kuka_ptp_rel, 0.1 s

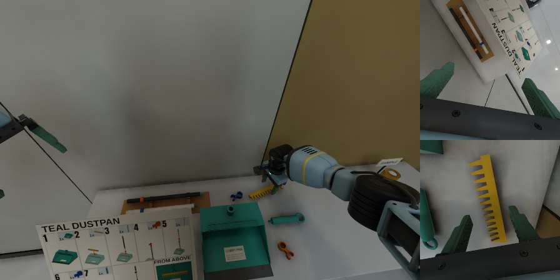R joints 72 24 -87 47 -102 66 -88, 560 -271 64, 0 1 -100, 93 38 0, 60. L joints 78 81 -39 127 105 -102 99, 326 358 478, 16 -16 -97, -76 61 -22, 110. Torso joints 506. Base. Head 0 41. Camera 112 0 739, 75 0 -66, 0 -100 0

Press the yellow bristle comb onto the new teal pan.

R: PTP_REL {A1 -0.80, A2 -2.03, A3 -0.07, A4 -3.88, A5 0.07, A6 -1.02, A7 -1.57}
